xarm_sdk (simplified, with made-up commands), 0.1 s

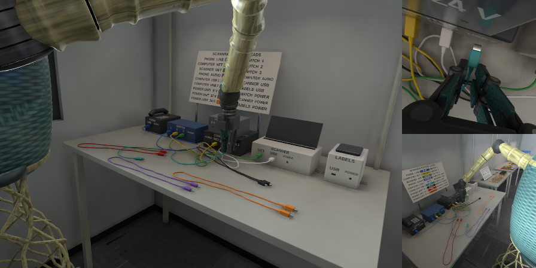R 811 -212 835, 9 1 -100, 6 -100 0, 16. Base. Camera -67 -806 1188, 73 63 -27, 66 -75 4
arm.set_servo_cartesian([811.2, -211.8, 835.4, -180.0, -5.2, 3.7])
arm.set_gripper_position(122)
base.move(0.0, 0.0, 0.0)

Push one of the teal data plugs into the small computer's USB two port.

arm.set_servo_cartesian([813.4, -212.5, 830.0, -180.0, -5.5, 3.6])
arm.set_gripper_position(0)
